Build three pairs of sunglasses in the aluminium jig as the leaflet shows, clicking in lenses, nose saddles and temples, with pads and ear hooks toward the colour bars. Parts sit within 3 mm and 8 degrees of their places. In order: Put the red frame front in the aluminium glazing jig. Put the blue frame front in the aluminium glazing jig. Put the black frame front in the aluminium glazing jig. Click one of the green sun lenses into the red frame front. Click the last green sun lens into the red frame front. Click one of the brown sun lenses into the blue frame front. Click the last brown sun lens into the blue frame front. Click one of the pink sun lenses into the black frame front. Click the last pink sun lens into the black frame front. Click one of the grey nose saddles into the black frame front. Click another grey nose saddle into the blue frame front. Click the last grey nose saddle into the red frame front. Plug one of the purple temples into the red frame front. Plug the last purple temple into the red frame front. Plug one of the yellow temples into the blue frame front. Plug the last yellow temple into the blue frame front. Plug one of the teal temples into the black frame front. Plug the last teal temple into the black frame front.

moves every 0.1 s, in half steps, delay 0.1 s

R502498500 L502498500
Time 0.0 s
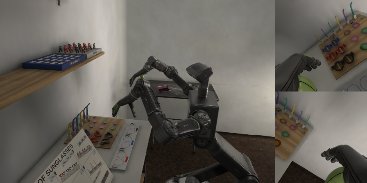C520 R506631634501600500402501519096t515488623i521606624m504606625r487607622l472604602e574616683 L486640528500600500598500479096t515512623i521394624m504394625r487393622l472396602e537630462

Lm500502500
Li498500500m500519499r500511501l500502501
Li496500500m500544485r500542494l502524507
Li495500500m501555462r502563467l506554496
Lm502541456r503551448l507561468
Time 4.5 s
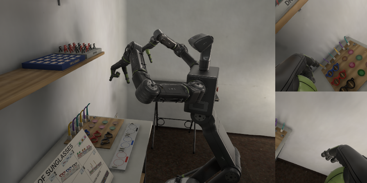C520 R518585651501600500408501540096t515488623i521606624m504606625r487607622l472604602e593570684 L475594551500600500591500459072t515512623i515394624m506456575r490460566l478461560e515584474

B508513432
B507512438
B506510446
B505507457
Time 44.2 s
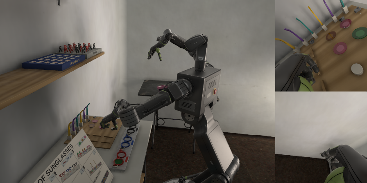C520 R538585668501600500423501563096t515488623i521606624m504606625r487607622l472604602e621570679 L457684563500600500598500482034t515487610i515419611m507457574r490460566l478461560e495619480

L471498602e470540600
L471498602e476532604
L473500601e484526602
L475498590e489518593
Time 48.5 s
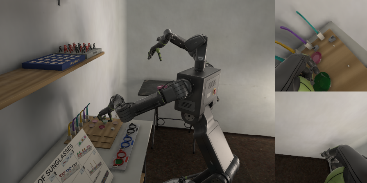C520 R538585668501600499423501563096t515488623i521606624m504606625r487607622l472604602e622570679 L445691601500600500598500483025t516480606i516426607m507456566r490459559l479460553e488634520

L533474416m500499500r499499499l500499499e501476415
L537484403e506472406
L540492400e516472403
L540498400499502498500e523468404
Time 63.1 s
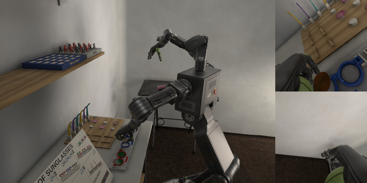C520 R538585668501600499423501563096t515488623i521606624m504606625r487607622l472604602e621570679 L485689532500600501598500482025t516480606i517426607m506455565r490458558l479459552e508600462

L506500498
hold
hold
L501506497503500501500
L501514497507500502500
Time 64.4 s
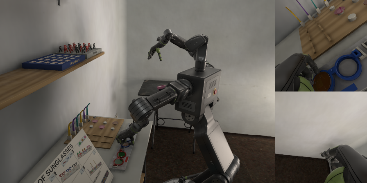C520 R538585668501600499423501563096t515488623i521606624m504606625r487607622l472604602e621570679 L486695531500600504598501481025t516480606i517425607m506455565r490458558l479459552e507601462

Lt500503501
Lt500503501
Lt500503501
L504500499t501497500i500506500m500501510r500502508l500502507
L504494501496498499500t502489500i501512501
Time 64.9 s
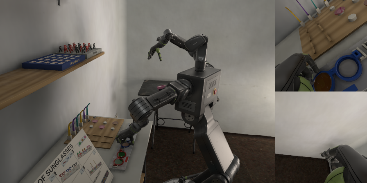C520 R538585668501600499423501563096t515488623i521606624m504606625r487607622l472604602e621570679 L486694531500600504598501481028t516482607i517423607m506455565r490458558l479459552e507601462

L504486501492498501500i501512501
L503486501494500500500t500499499i500500499m500500501
Lt500499498i500500498m500500497r500499498l500499498
Lt500498500i500502500m499500500r500500501l500500501
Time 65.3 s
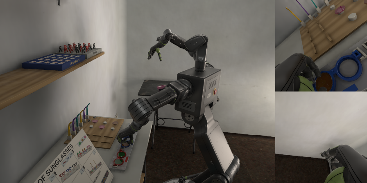C520 R538585668501600499423501563096t515488623i521606624m504606625r487607622l472604602e621570679 L486693531500600500598500482013t517473607i517433608m506456574r490460566l479461559e507601462

Lt500498501m500500501r500500501
Lt500501501i500500501
Lt501497499i501503499m500500499r500500499l501500499
Lt500499499m500499500r499500500l501500500
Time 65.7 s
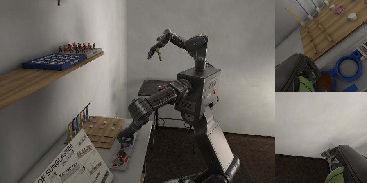C520 R538585668501600499423501563096t515488623i521606624m504606625r487607622l472604602e621570679 L486693531500600500598500482012t517472607i517434608m506457574r490460566l478461560e507601462

L503500501t500494498i501507498m500500498r500499498l500500498
L503510501t500501500i499500500m500500501r500500501l500500501
L504518501501502502500t500501501i499498501
L504520499r500500501l500500501
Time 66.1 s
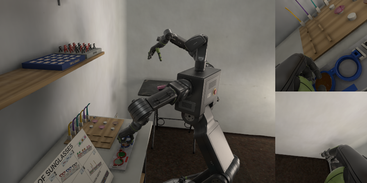C520 R538585668501600499423501563096t515488623i521606624m504606625r487607622l472604602e621570679 L486694531500600500598500482006t517469605i518439606m506456573r490460565l479461559e507602463

L504520499500500500500
L502528499i499497502
L502532499i499497503
L501534497t501502503
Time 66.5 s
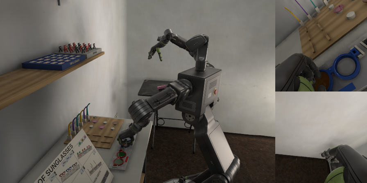C520 R539585668500600499423501563096t515488623i521606624m504606625r487607622l472604602e621570679 L487695531498600501598502482008t517470604i518437605m506457574r490460566l478461560e507604463

Lt501501502i500499502
Lt501498502i500502501m500500498r500500498l501500498
Lt501495501i500504500m500500497r500500497
L502530499t501495501i501505500r500500498
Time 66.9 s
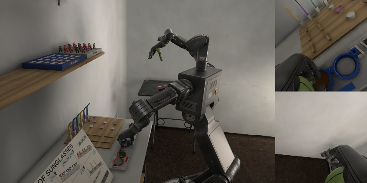C520 R540585668500600499423500563096t515488623i521606624m504606625r487607622l472604602e621570679 L487696531498600501598502482007t517468603i518437605m506456574r490460566l479461559e507604463

L504516499t501498502i500502502m500500499
L504500501t500504503i499497503m500500502r500500501l500500501
L504482501t500508504i499494504r500500502l500500502
L503464503t499511503i498491503m500500502
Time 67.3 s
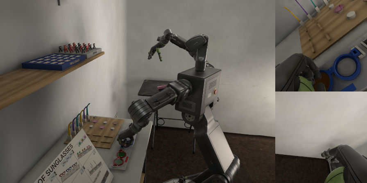C520 R538585668501600499423501563096t515488623i521606624m504606625r487607622l472604602e621570679 L486695531499600501598501482003t518466604i518439605m506457572r490460564l479461558e507604463

L498456518t498515504i497483504m500500501
L491458539t498513503m500500501
L481470564t499510502
L473480584
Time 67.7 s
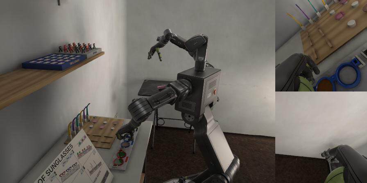C520 R538585668501600499423501563096t515488623i521606624m504606625r487607622l472604602e621570679 L485688535500600501598501482028t516482609i516422610m506457574r490460566l479461560e507602463

L470488594t500502501e459580562
L471494596
L471496596
L472498593
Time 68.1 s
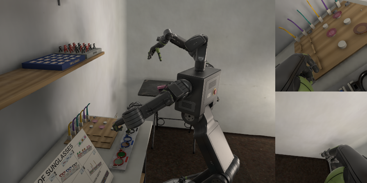C520 R538585668501600499423501563096t515488623i521606624m504606625r487607622l472604602e621570679 L478685555500600500598500481034t516487610i515419610m506457574r490460566l479461560e498619475

L473498595
L473498595
L472498593
L473500589e484524591
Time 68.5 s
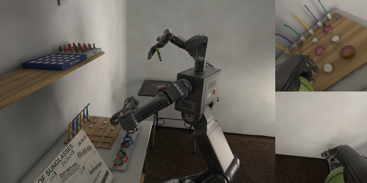C520 R538585668501600499423501563096t515488623i521606624m504606625r487607622l472604602e621570679 L472685577500600500598500482034t515487610i515419610m506457574r490460566l479461560e492632494

L477500578e487514581
L481498564
L486498543
L492498526
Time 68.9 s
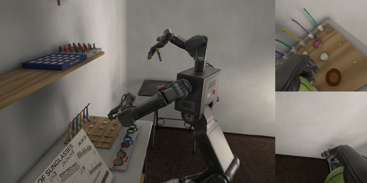C520 R538585668501600499423501563096t515488623i521606624m504606625r487607622l472604602e622570679 L466685594500600500598500482034t516487610i515419610m506457574r490460566l479461560e489636512

L498498511
L501498502
hold
hold
hold
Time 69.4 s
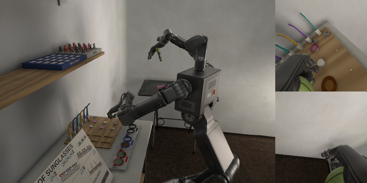C520 R538585668501600499423501563096t515488623i521606624m504606625r487607622l472604602e622570679 L465685598500600500598501481034t516487610i515419610m506457574r490460566l479461560e489636515

L502516499500498500500
L500534500
L500540500
L502534499
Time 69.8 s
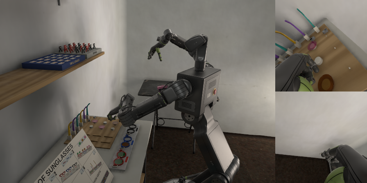C520 R538585668501600499423501563096t515488623i521606624m504606625r487607622l472604602e622570679 L464690598500600500598500482034t516487610i515419610m506457574r490460566l479461560e490638516

L502520499
L502504499
hold
Lt501495496i501505497
hold
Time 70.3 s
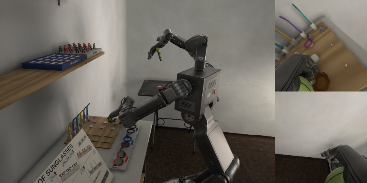C520 R538585668501600499423501563096t515488623i521606624m504606625r487607622l472604602e622570679 L465694598500600500598500482034t516487610i515419610m506457574r490460566l479461560e491640516

hold
Lt501495499i501505499
Lt500496500i501505500
Lt499500500i500501500
Lt499498499i500502499m500500499r500500499l500500499
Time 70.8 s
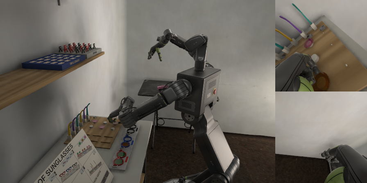C520 R538585668501600499423501563096t515488623i521606624m504606625r487607622l472604602e622570679 L464694598500600500598500482025t517481606i517425608m506457574r490460566l479461560e491640516

Lt500497499i500503498m500500497r500500497l500500497
Lt501496499i501504499
Lm500500497r500500497l501500497
Lm500500497r500500497l501499498
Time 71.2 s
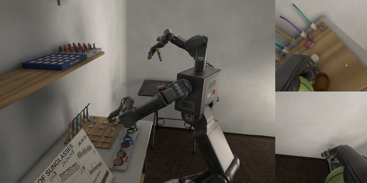C520 R538585668501600499423501563096t515488623i521606624m504606625r487607622l472604602e622570679 L464694598500600500598500482025t516481606i516426607m506456572r490460563l479461557e491640516

Lm500500497l501499498
Li500504499m500500497r500500497l500500498
L501496497
L502482495m500500497r500499498l500499498
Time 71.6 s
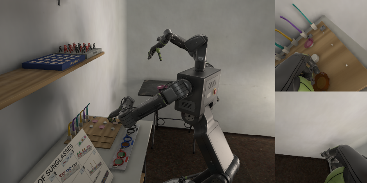C520 R538585668501600499423501563096t515488623i521606624m504606625r487607622l472604602e622570679 L464694598500600500598500482025t517481606i517426607m506456568r490460560l479460555e491640516

L507464489
L518460468
L530468442m500499499r499499499e495476446
L541478419
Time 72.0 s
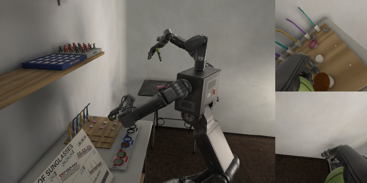C520 R538585668501600499423501563096t515488623i521606624m504606625r487607622l472604602e622570679 L466689595499600500598501482025t517481606i516426607m506456565r490459558l479459553e490638512

L545484407
L547490402
L549496401
L547502402
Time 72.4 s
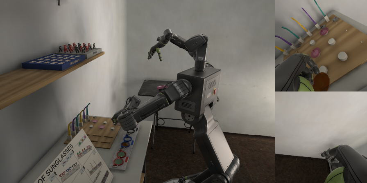C520 R538585668501600499423501563096t515488623i521606624m504606625r487607622l472604602e622570679 L476685576499600501598501482025t517481606i516426607m506455565r490459558l479459553e493632494

L547508406
L542514417
L534516430
L525514451
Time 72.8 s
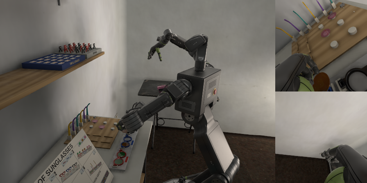C520 R538585668501600499423501563096t515488623i521606624m504606625r487607622l472604602e621570679 L486687555499600501598501482025t517481606i516426607m506455565r490459558l479459553e499622476

L515508471
L508504487
hold
hold
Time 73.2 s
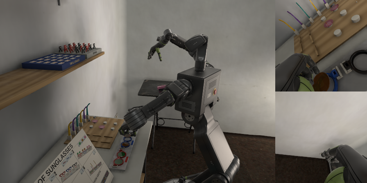C520 R538585668501600499423501563096t515488623i521606624m504606625r487607622l472604602e621570679 L489690547500600501598500482025t517481606i516426607m506455565r490459558l479459553e502617470

hold
L500510500502502499500
L500520500
L502520499503500501500
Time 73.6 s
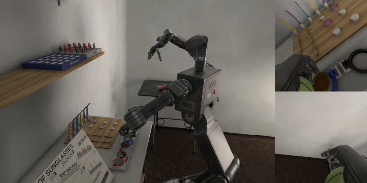C520 R538585668501600499423501563096t515488623i521606624m504606625r487607622l472604602e621570679 L489692548500600501598500482025t517481606i516426607m506455565r490459558l479459553e502617470

L503516501
L502508499
L502502499i500503500
Lt500499500i500501500
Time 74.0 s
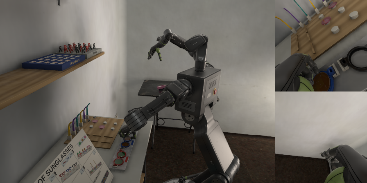C520 R538585668501600499423501563096t515488623i521606624m504606625r487607622l472604602e621570679 L489694548499600502598501482025t517481606i516426607m506455565r490459558l479459553e502619470

Lt500501500i500499500
Lt499503501i499497500
Li500497500
hold
Lt499503501
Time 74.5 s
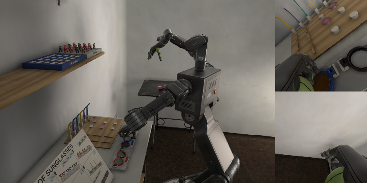C520 R538585668501600499423501563096t515488623i521606624m504606625r487607622l472604602e621570679 L489694548500600502598501482027t516482607i516423607m506455565r490459558l479459553e502619470

hold
L503500497t500496500i500506500m500501510r500501508l500502507
L505494496497500499500t502488500i501512501
L505486496496500499500i501512501
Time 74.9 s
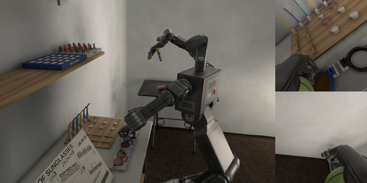C520 R538585668501600499423501563096t515488623i521606624m504606625r487607622l472604602e621570679 L489694548500600502598501482027t516482607i516424607m506456567r490459560l479460554e502619470

L502486499t500500499i500500499m500500501
Lt500500498i500500498m500500497r500500498l501499498
Lt500498500i500502500m500499500r500500501l501500500
Lt499504500i500504500m500500501r500500501
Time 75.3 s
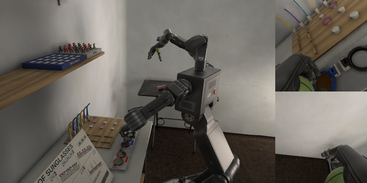C520 R538585668501600499423501563096t515488623i521606624m504606625r487607622l472604602e621570679 L489693547500600500598500482016t517475606i517431607m506457573r490460565l478461559e502618470

Lt500501499i501507499m500500499r500500499l500500499
Lt500500499i500501500m500500501r500500501l500500501
Lt501492499i501503499m500500499r500500499l500500499
L502500499t501497501i500498501m500500502r500500501l500500501
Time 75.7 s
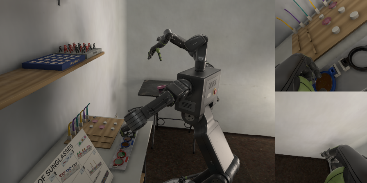C520 R538585668501600499423501563096t515488623i521606624m504606625r487607622l472604602e621570679 L489693547500600500598500482013t517475605i518437607m506457573r490460565l479461559e502618470

L504510499t500497500i500504499m499500500r500500499
L504520499t500492497i501509496m500500497r500500497l500500498
L503520501t500500501i500499501m500500501r500500501l501500500
L502520499i499495502m500500502
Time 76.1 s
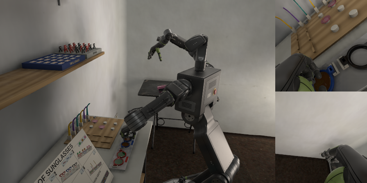C520 R538585668501600499423501563096t515488623i521606624m504606625r487607622l472604602e621570679 L489695547500600500598500482006t517469605i518440606m506457573r490460564l478461559e502620471

L501526497t501505503i499492504m500500502r500500502e497510510
L501532497t501506504i498491505m500500501l500500501
L501532497t501507505i498490506
Li498489506
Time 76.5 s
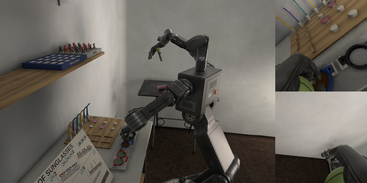C520 R539585668500600499423500563096t515488623i521606624m504606625r487607622l472604602e621570679 L489696548499600501598502482004t516467603i519441604m506457574r490460566l479461559e502620471

Lt502507505i498489507
Lt502508506i497489508
Lt502503504i499496504m500500499
Lt502498501i500502501m500500497r500500498l500500498
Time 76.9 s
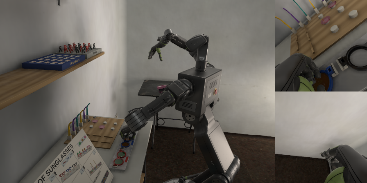C520 R539585668500600499423501563096t515488623i521606624m504606625r487607622l472604602e621570679 L489695548498600502598502482007t516469603i518437605m506457574r490460566l479461560e502620471

Lt502493500i501507499r500500497
L504530494t502492499i501509498m500500498r500500498l501500498
L507516495t502496501i501506500
L507500495497500497500t501504503i500498503m500500502r500500501l501500501
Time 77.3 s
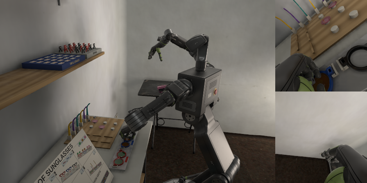C520 R539585668500600499423501563096t515488623i521606624m504606625r487607622l472604602e621570679 L489696548498600502598502482003t517465602i519439603m506457572r490460564l479461558e502620471

L505480496t500510504i498492504r500500502l500500502
L502462499t499513503i498490504m500500502r500500502
L487456511t498520506i497482505m500499501
L470460524t498515504r500500501
